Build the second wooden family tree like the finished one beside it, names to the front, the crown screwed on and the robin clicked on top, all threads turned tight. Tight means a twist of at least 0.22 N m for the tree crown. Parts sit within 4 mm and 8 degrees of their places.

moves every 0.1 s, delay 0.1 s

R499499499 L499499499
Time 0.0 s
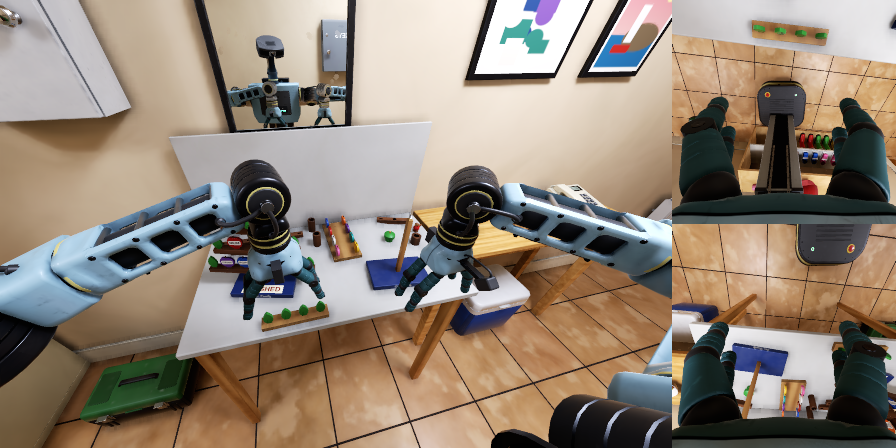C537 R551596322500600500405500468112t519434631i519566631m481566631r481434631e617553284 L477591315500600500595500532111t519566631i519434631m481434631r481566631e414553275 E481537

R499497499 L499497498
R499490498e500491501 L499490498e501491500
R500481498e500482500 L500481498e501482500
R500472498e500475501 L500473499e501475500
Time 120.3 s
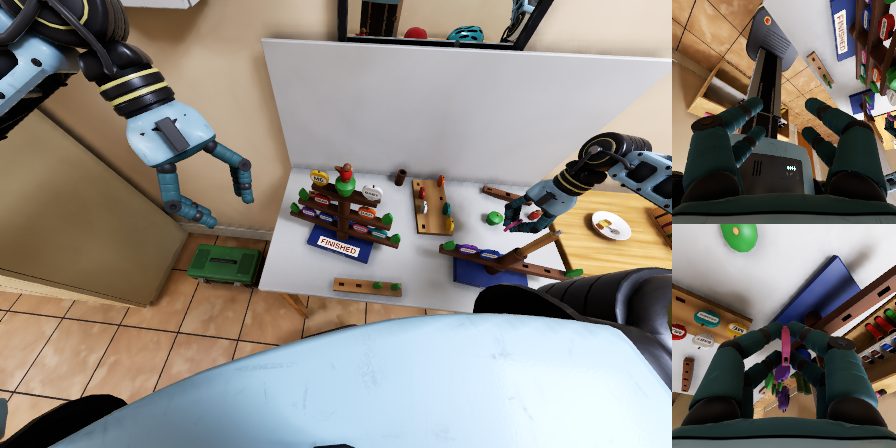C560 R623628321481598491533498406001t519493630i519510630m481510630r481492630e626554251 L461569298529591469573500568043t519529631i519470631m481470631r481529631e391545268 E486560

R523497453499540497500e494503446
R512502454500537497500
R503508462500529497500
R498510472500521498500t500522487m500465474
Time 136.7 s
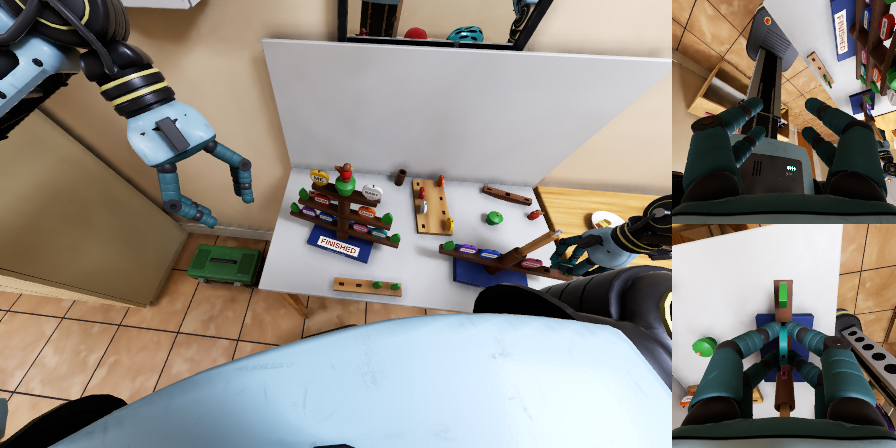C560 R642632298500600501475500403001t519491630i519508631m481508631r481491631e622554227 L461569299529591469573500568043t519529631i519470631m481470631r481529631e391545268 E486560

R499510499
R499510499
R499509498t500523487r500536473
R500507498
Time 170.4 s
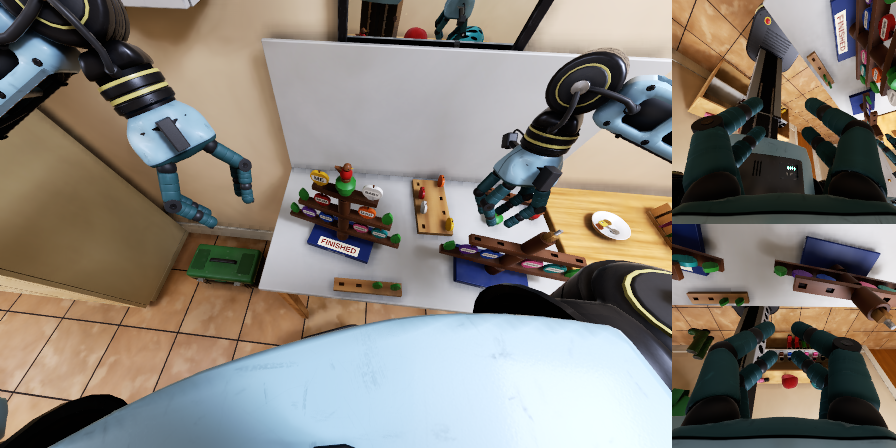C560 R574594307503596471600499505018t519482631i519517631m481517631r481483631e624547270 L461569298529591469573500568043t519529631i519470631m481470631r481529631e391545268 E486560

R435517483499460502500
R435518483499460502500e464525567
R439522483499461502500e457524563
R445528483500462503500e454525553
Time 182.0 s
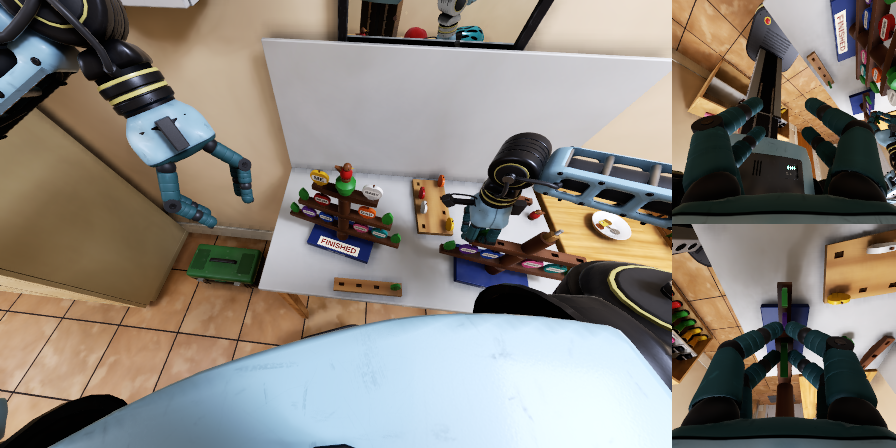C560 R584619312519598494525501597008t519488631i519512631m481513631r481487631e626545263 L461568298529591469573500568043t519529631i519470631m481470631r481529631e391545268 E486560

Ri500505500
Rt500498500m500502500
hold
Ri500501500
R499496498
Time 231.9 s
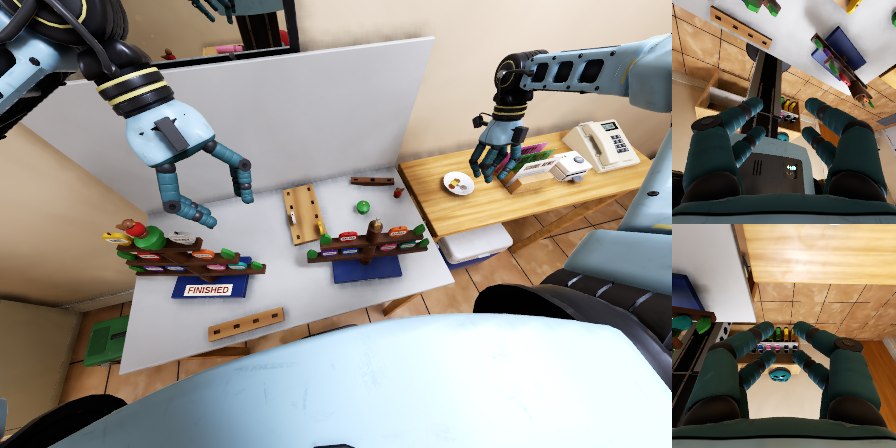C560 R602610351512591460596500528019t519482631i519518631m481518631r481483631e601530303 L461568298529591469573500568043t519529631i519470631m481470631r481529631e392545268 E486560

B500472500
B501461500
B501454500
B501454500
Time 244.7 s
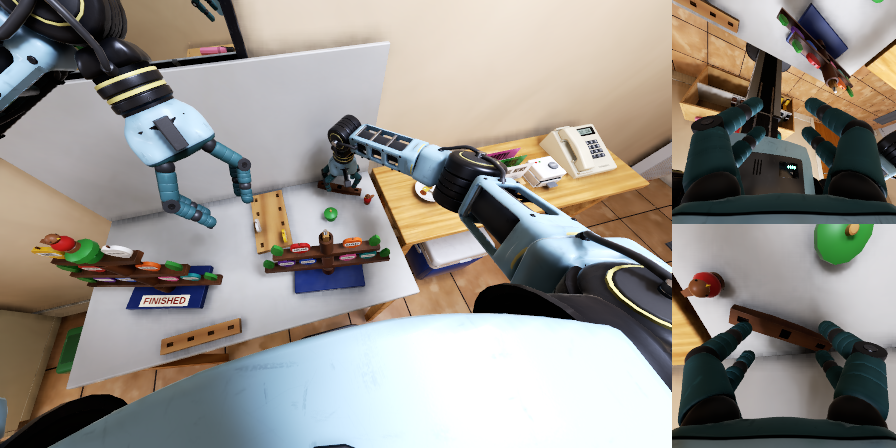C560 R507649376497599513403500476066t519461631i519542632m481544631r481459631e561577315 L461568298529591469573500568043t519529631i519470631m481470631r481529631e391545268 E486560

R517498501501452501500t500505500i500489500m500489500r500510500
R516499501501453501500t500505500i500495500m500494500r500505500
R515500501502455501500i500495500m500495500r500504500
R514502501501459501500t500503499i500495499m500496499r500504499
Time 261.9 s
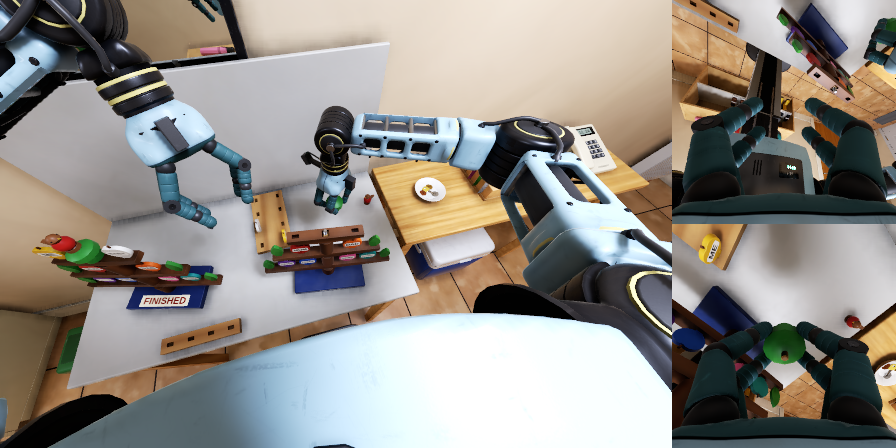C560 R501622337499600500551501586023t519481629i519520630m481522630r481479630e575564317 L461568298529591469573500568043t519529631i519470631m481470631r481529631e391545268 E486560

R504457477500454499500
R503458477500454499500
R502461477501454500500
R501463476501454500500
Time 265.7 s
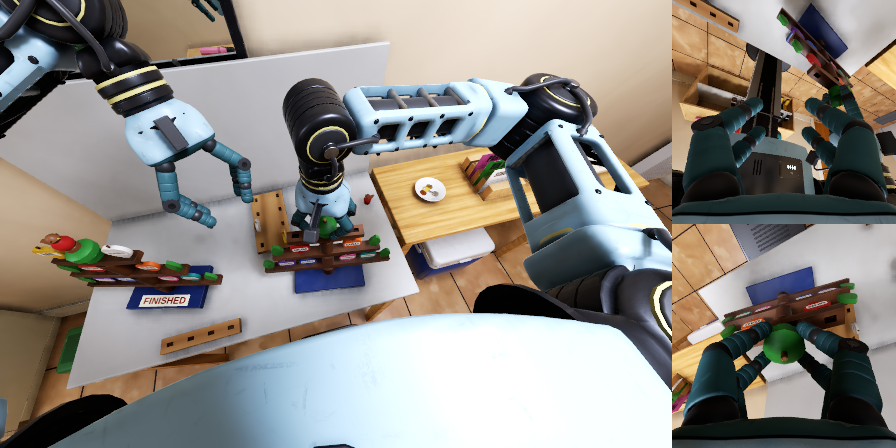C560 R497595304499600501401499516024t519481630i519520630m481521630r481479630e571551320 L461568298529591469573500568043t519529631i519470631m481470631r481529631e392545268 E486560

Rt499515495i502474489m502471486r502529487
Rt499516494i502472487m502469484r502530485
Ri502472487m502469484r502530485
Ri502473488m502470485r502530486
R501502499500504500500i502473488m502470485r502530486 L500500499500499500500i500501500m500501500
R500502499500524500500i502472487m502470484r502530485 L498504499499496499500t500496499i500507499m500506499r500494499
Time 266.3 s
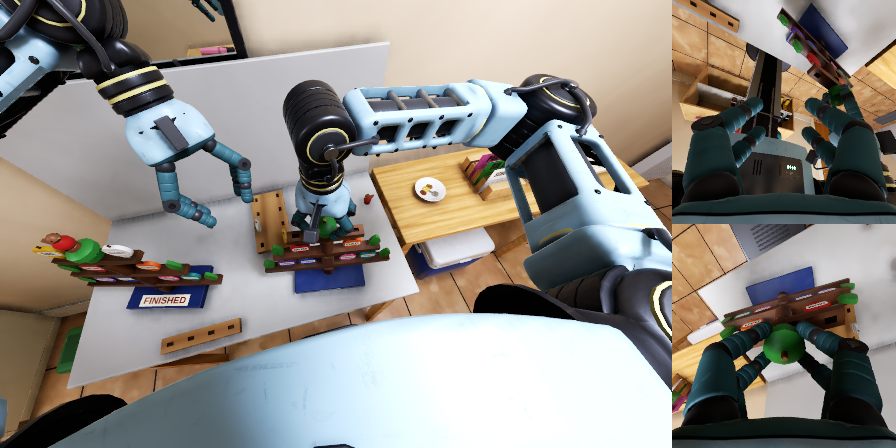C560 R497595304499600502401499516023t519481630i519520630m481521630r481479630e571551320 L461568298529591469573500568043t519529631i519470631m481470631r481529631e392545268 E486560

R500502499500546500500i502472487m502470484r502530485 L495509498498491497500t500499500i500501500m500501500r500500501
R500502499500561500500i502472487m502470484r502530485 L494519497496484494500t500495499i500507499m500507499r500494499
R500502499500567500500i502472487m502469484r502531485 L494528497495476492500t500501500i500498500m500499500r500501500
R500502499500569500500t499517494i502471487m502468484r502531485 L499539498494468490500r500501500
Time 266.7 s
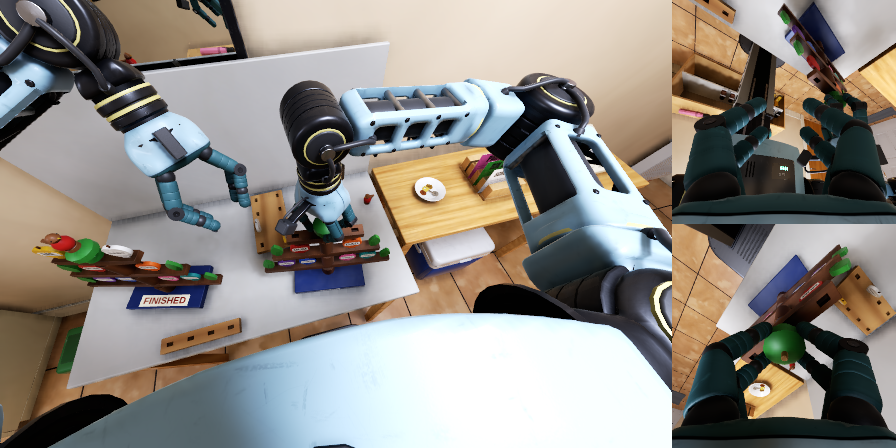C560 R497595304500600502432499573023t519481630i519520630m481521630r481479630e570551320 L459574298540587471560499580034t519526630i519475631m481475630r481525630e386549261 E486560

R500502499500569500500i502471486m502468484r502531484 L505546499495463489500t500502501
R500502499500569500500i502471486m502468484r502531484e499496501 L513548502496460490500
R500502499500569500500i502471487m502469484r502531485 L519547504497461491500
R500502499500568500500i502471487m502469484r502531485 L522541506499466493500
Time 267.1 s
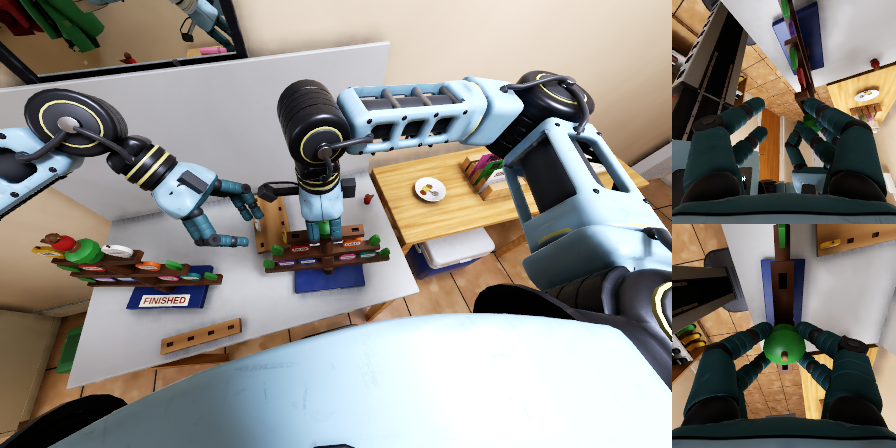C560 R497595304501600501511499599023t519481630i519520630m481521630r481479630e570549320 L463591299560580491516500599039t519528631i519472631m481473631r481527631e380557248 E486560

R500502499500568500500t499516494i502471487m502469484r502531485 L522535506500473495500
R500502499500569500500i502471487m502469484r502531485 L521528504500483497500
R500502500500569500500i502472487m502469484r502531485 L519523502500491499500e503507506
R500502500500569500500i502472487m502469484r502531485 L516518501501496500500e505505510
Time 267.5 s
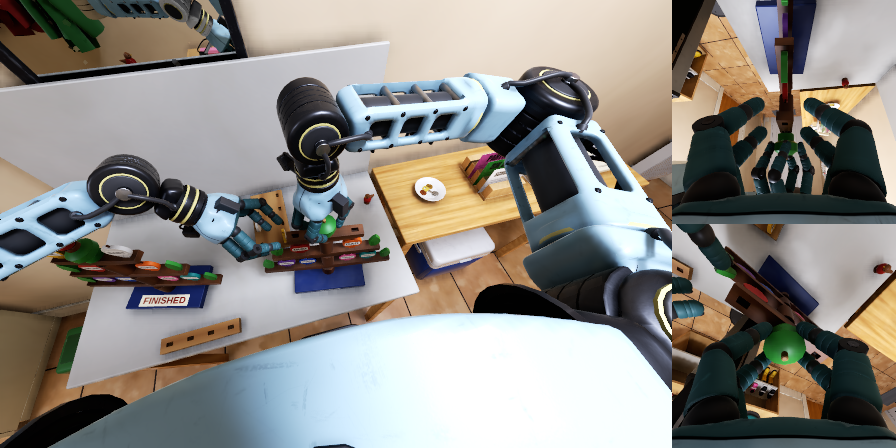C560 R496595304501600499582499557023t519481630i519520630m481522630r481479630e570549320 L471603301564577505491501600039t519528631i519472631m481473631r481527631e380561246 E486560

R500502500500568500500i502472487m502469484r502531485 L512514501501498500500
R500502500500569499500i502472487m502469484r502531485 L509511501
R500502500500569499500i502472487m502469484r502531485 L506507501
R500502500500569500500i502472487m502469484r502531485
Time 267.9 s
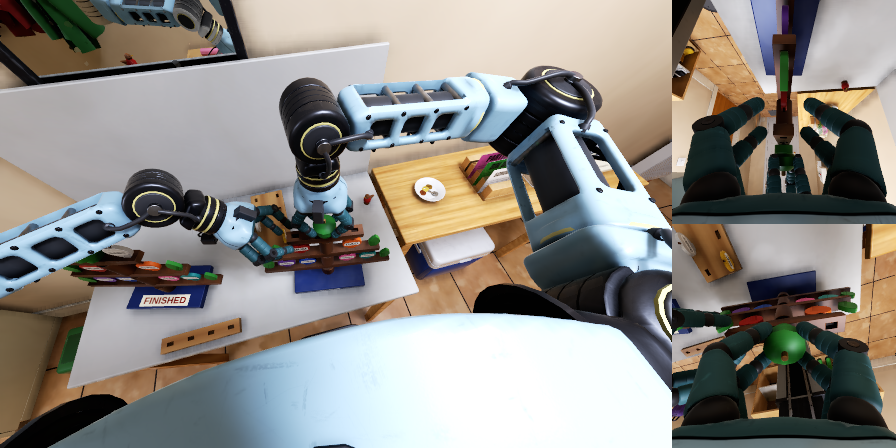C560 R496596305501600499597499475023t519481630i519520630m481522630r481479630e570549320 L474607302564577507489500599039t519528631i519472631m481473631r481527631e381562249 E486560

R500502500500568500500i502471486m502469484r502531484 Lt500494500i500505501m500505501r500495501
R500502500500568500500i502471486m502469484r502531484 L500500499t500488500i500511501m500511501r500489501
R500502499499569500500i502472487m502468484r502531485 Lt500494500i500506500m500505500r500495500
R500502499500569500500i502471487m502468484r502531485 Lt500492497i500513496m500512496r500488496
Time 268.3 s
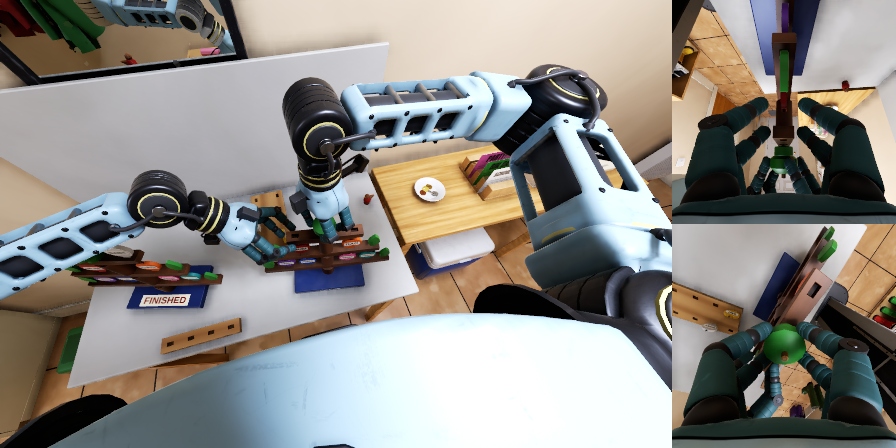C560 R497596305499600499545499411023t519481630i519520630m481522630r481479630e571548320 L475608302564577507489500599024t519519631i519479632m481479631r481521632e381563249 E486560

R500502499500569500500i502471486m502468484r502531484 Lt500497500i500505500m500505500r500496500
R500502499500569500500i502471486m502468484r502531484 Lt500492497i500512496m500512496r500487496
R500502499499569500500i502471487m502468484r502531485e501494499 Lt500485494i500522490m500525489r500474489
R500502499499569500500i502471487m502468484r502531485 Lt500480490i500529483m500534481r500466481
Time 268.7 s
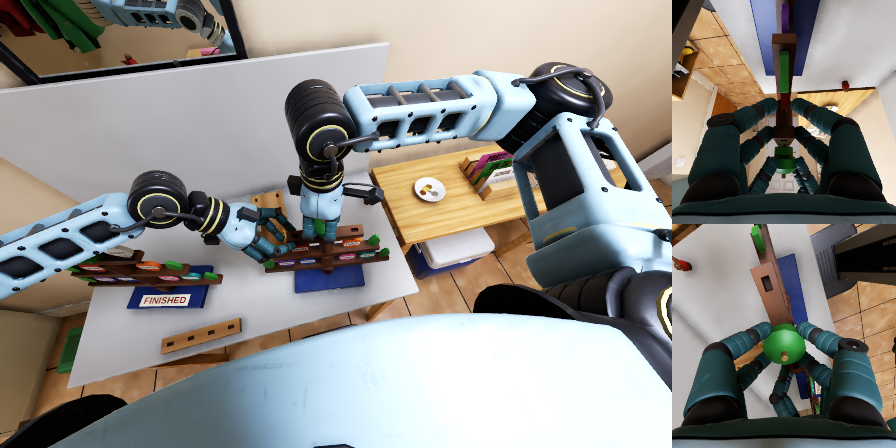C560 R497595305499600500462499408023t519481630i519520630m481521630r481479630e572547320 L475607302564577507489500599001t519510628i519493627m481483631r481517631e381563249 E486560

R500502499500565500500t499512496i502478491m502475489r502524490 Lt500489495i500517490m500528485r500471485
R500502499500545500500t500504499i501492498m501491498r501509498 Lt500509505i500488506m500501501r500499501
Rt500499500i500501500m500501500r500499500 Lt500510505i500486506
Rt500497500i500503500m500503500r500497500 Lm500502501r500498500
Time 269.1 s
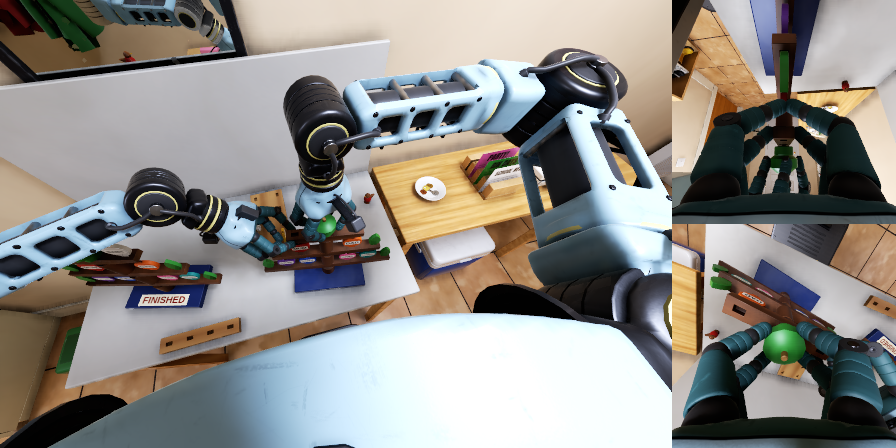C560 R497594304499600501416499445026t519479630i519521630m481523630r481478631e572544320 L475606302564577507489500599007t519513630i519490629m481481632r481519632e381562249 E486560

Rt500495500i500505500m500505500r500496500 Lt500504501i500493502
Lt500501500m500504499r500496499
Rm500502500 Lt500499500i500500501m500505499
R501499499t500498500i500502500r500498500 Lt500499500i500501500r500495499
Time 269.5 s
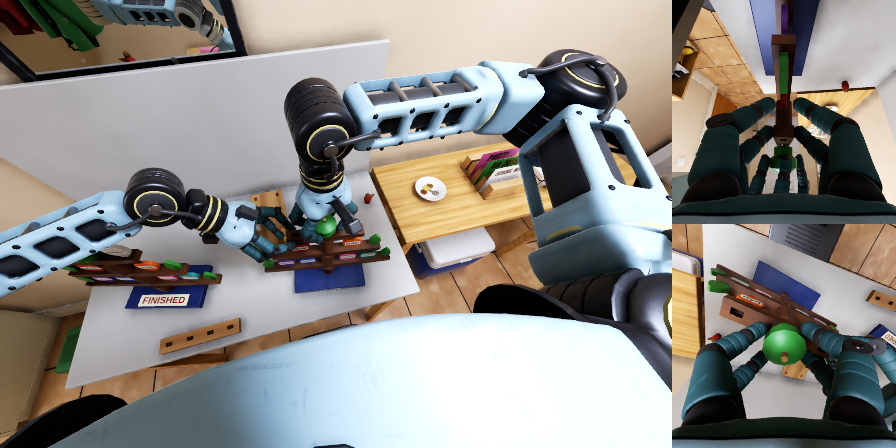C560 R497595304499600500416499446035t519475630i519526630m481527630r481474631e572544319 L475606302564577507489500599016t519516631i519483632m481482632r481519632e381562249 E486560

Rr500498500 Li500501500m500506498r500495498
Rt500498501i500502501m500501501 Lr500494498
Rt500498501 Lm500506498
Lm500506498r500493498
R501500499500496500500m500501500r500499500 Lm500507498
R501500499500476500500 Lr500492498
R501499499500452500500 Lr500492497
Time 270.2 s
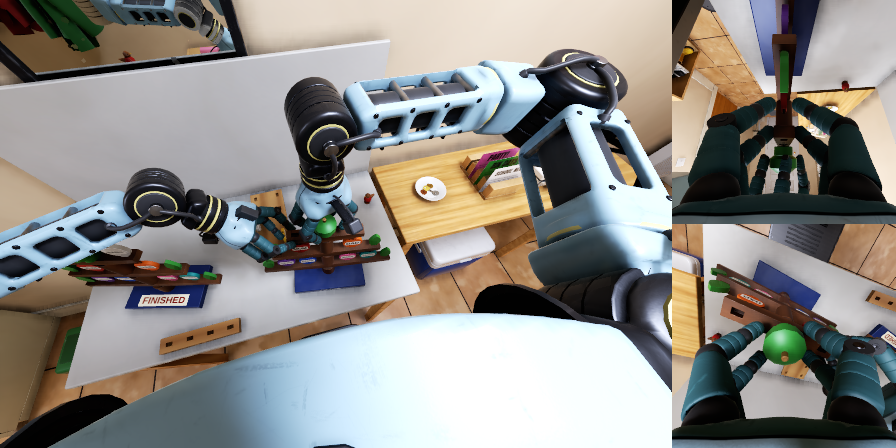C560 R497595304499600500417499445040t519472631i519528631m481528631r481472631e572544319 L475606302564577507489500599016t519516631i519484631m481482632r481518632e381562249 E486560

R501499499500436501500 Lm500508497
R501499499500431501500 Lr500491497
R501500499500430500500 Lr500491497
R500500499501429500500
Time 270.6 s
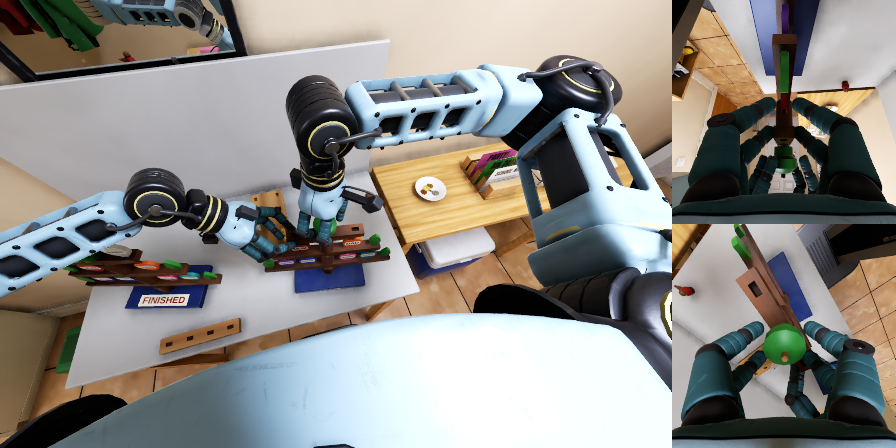C560 R497595304498600499481498402040t519472631i519528631m481529631r481472631e573546319 L475606302564577507489500599016t519516631i519484631m481482632r481518632e381562249 E486560

R500499499501429500500 Lm500509497
R500499499500429500500e498500501 Lr500490497
R501499499500429500500 Lr500490496
R501500499500429500500 Lm500510497r500489496
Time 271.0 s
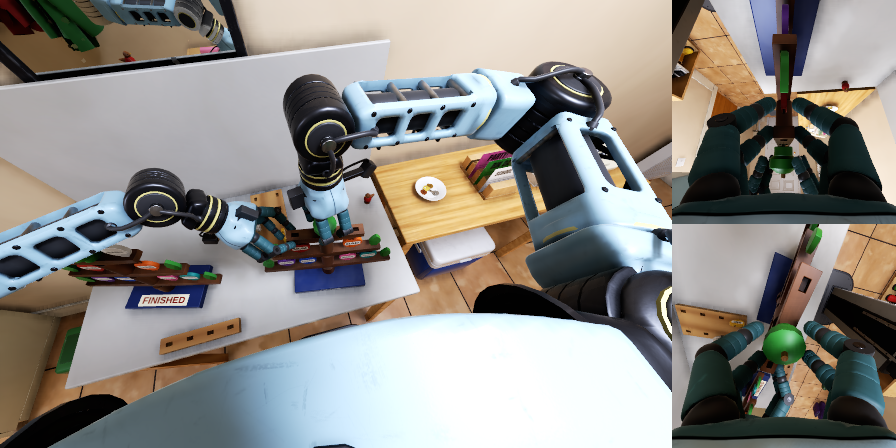C560 R497595304500600498556499417040t519472631i519528631m481529631r481472631e572548320 L475607302564577507489500599016t519516631i519484631m481482632r481518632e381562249 E486560

R501500499500429500500 Lm500510496
R501499499500429501500 Lr500489496
R501499499500430501500 Lm500511496
R501499499501430501500 Lr500488496
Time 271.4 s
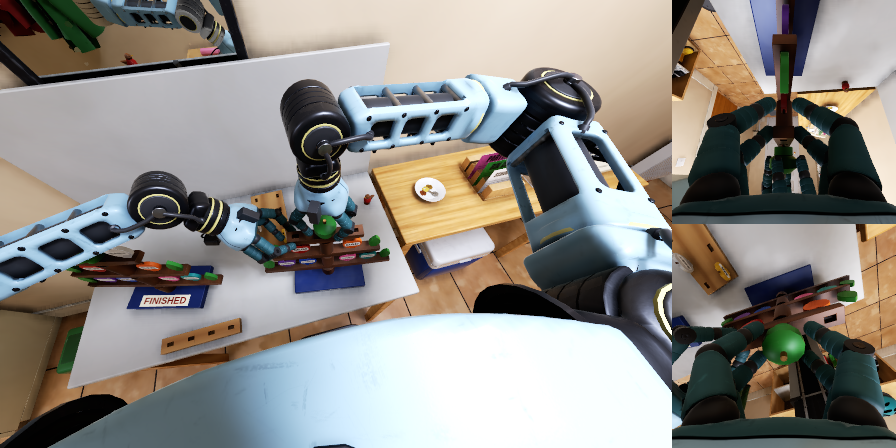C560 R497596304501600498600499503040t519472631i519528631m481529631r481472631e571550320 L475608302564577507489500599016t519516631i519484631m481482631r481518631e381563249 E486560

R501499499501429500500 Lm500512496
R500499499500429500500
R500499499500429500500
R501500499500430500500 Lm500513496r500487496
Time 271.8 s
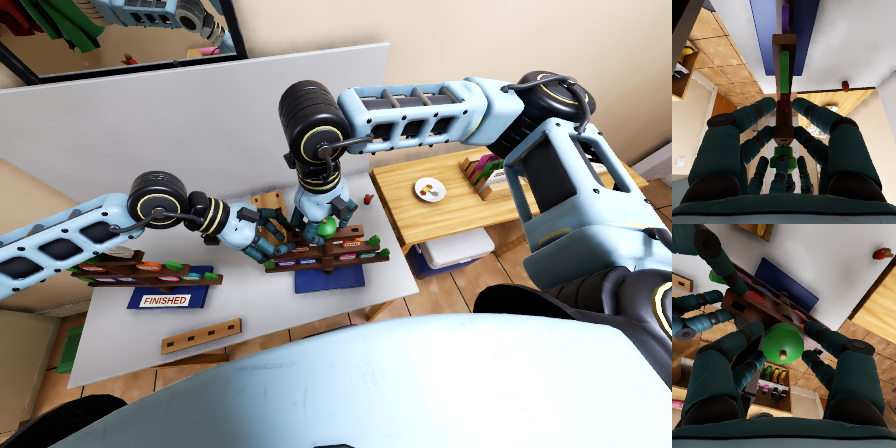C560 R497596304502600500561499580040t519472631i519528631m481529631r481472631e570550320 L475608302564577507489500599016t519516631i519484631m481482631r481518631e381563249 E486560

R501500499500429500500
R501499499500429500500e502499500
R501499499500429500500 Lr500486495
R501499499500430500500 Lm500514496
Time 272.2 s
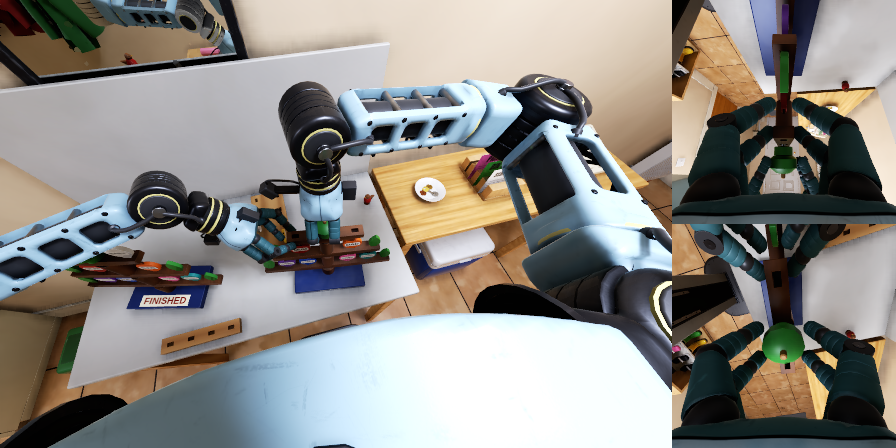C560 R497595304501600502476499597040t519472631i519528631m481529631r481472631e570550320 L475608302564577507489500599016t519516631i519484631m481482631r481518632e381563249 E486560

R501499499500430500500 Lm500514495
R501499499500429500500
R501499499500429500500 Lm500515495
R501499499500433500500 Lr500485495
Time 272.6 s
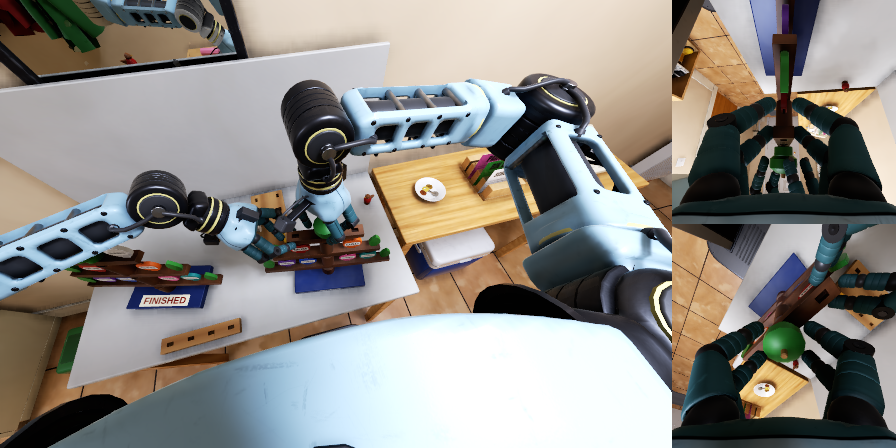C560 R497595304500600502410499543040t519472631i519528631m481529631r481472631e571551320 L475608302564577507489500599016t519516631i519484631m481482632r481518631e381563249 E486560

R501500499500454500500 Lr500485495
R501500499500477500500 Lm500515494r500485494
Lr500484494
Lm500516494
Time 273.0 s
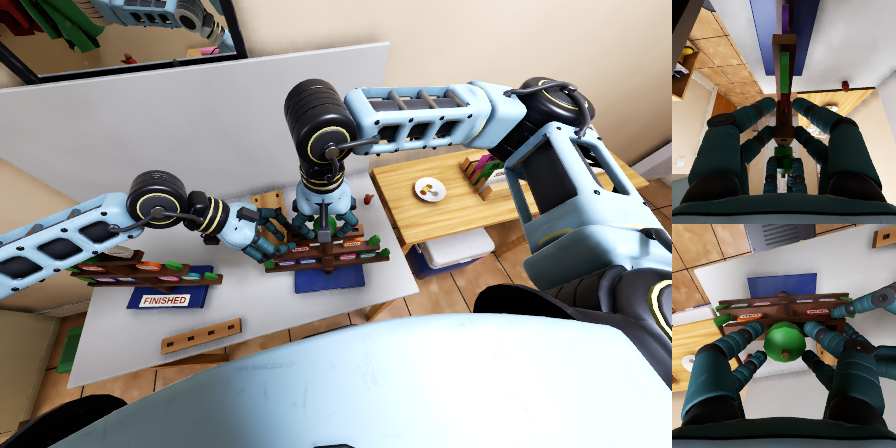C560 R497595304499600501400499492040t519472631i519528631m481529631r481472631e571552320 L475608302564577507489500599016t519516631i519484631m481483632r481518632e381563249 E486560

hold
hold
Lr500483494
Lm500516493r500483493
Lm500517493
hold
Lr500482493
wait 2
R500500499 Lm500518493r500482492
R499499499t500505500i500494500m500495500r500504501 L501500500r500481492
hold
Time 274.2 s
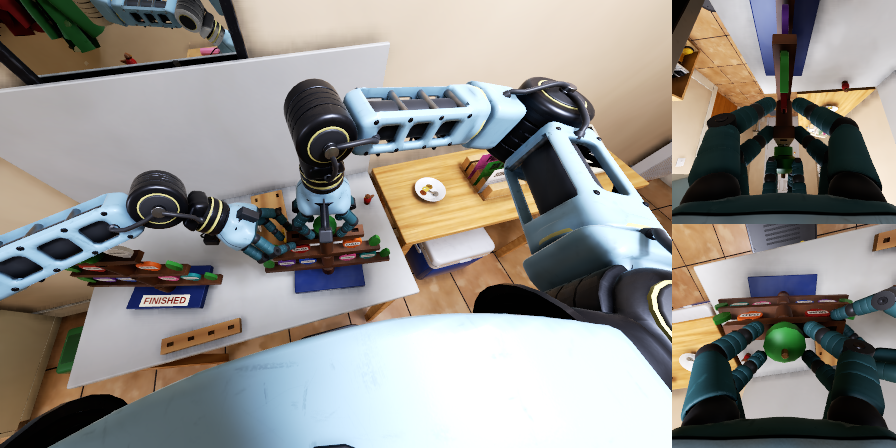C560 R497595304499600501400499492040t519472631i519528631m481529631r481472631e571552320 L475608302564577507489500599016t519516631i519484631m481483631r481517631e381563249 E486560

Rt500505500m500495500r500505500
Rt500502499i500496499m500497499
R501500499t500508498i500488496m500489497r500511497 Lm500519492r500481492
hold
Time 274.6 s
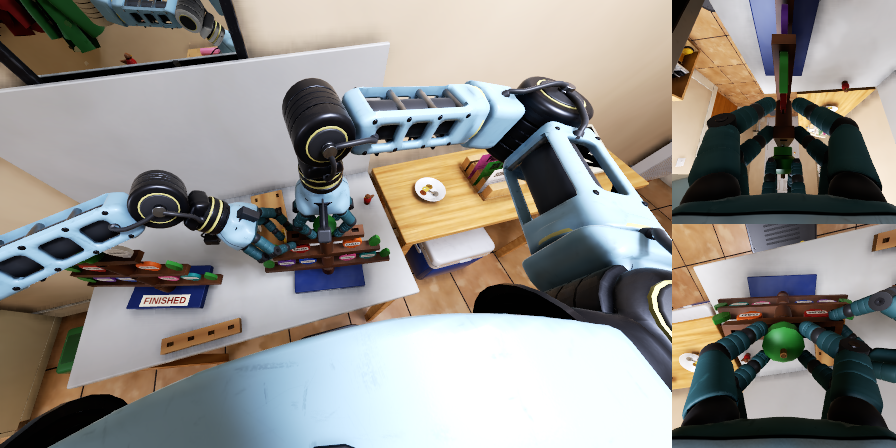C560 R497595304499600501400499492031t519476631i519523631m481523631r481476631e571552320 L475608302564577507489500599016t519516631i519484631m481483631r481517631e381563249 E486560

R501500499500504500500t500508498i500487496m500489497r500512496 Lr500480492
R501501499500525500500t500508498i500487496m500489497r500512496
R500502499500548500500m500490497 Lr500480491
R500502499500564500500t499506498i500489496m500491497r500510497e500496501 Lm500520492
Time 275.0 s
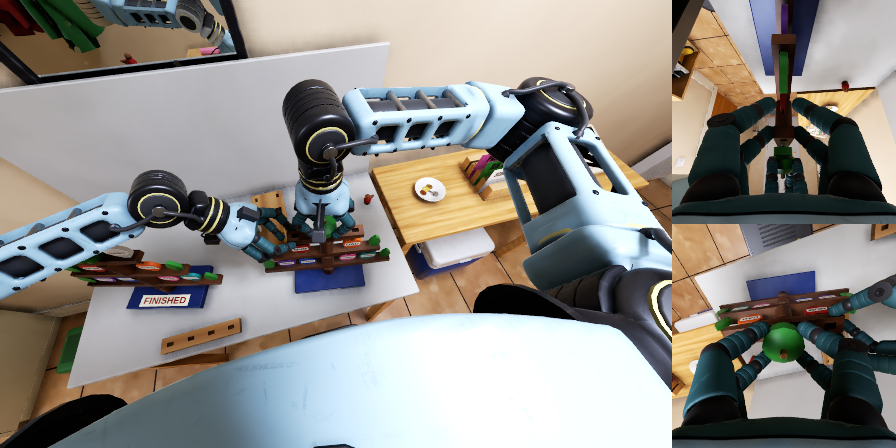C560 R497595304499600501400499510027t519478630i519521630m481521630r481478630e571552320 L475608302564577507489500599016t519516631i519484631m481483631r481517631e381563249 E486560

R500502499500570500500t499507498i500488496
R500501499500571500500m500490497r500511496 Lr500479491
R500501499500571500500t500509497i500486495m500488496r500513495 Lm500520491
R500501499500571501500r500514495
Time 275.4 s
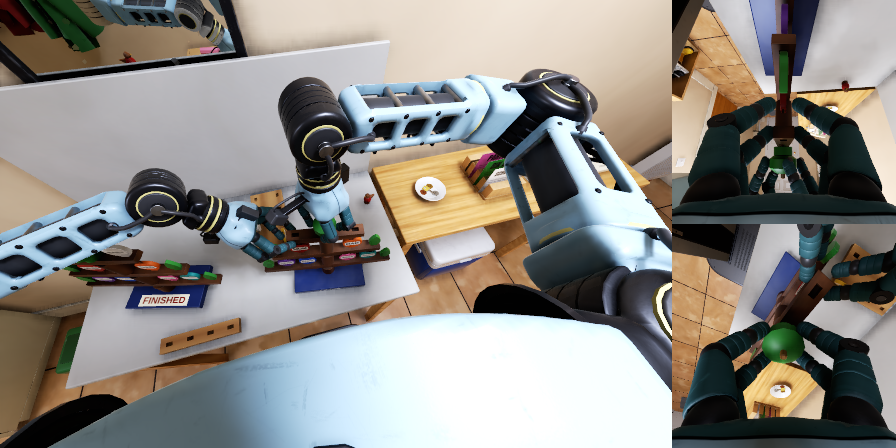C560 R497595304501600502442499582027t519478630i519521630m481521630r481478630e570550320 L475607302564577507489500599016t519516631i519484631m481483631r481517631e381562249 E486560

R500501499500571501500i500485495m500487495 Lm500521491
R500501499500571500500t499509497i500484495m500486495r500515495
R500501499500571500500t499510497i500483494m500485495
R500501499500572500500r500516495 Lr500478491
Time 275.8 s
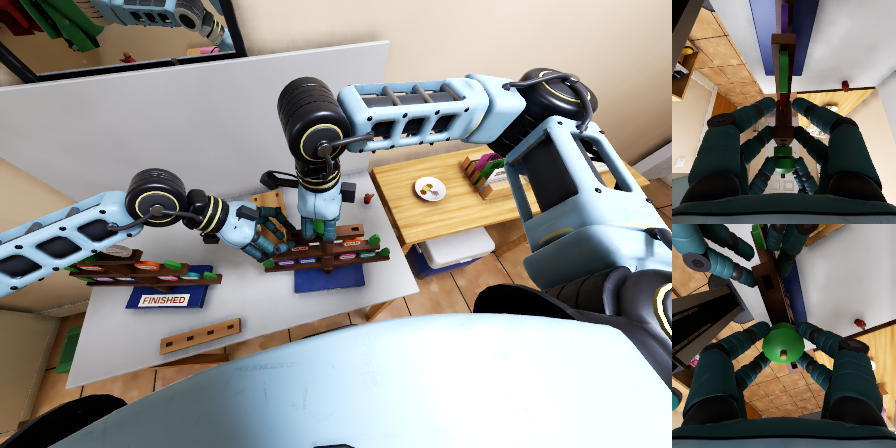C560 R497595304502600501527499596026t519478630i519521630m481520630r481479630e570549320 L475607302564577507489500599016t519516631i519484631m481483631r481517631e381562249 E486560

R500501499500572500500
R500501499500571500500 Lm500522491r500478490
R500501499500571500500
R500501499500571500500 Lm500522490
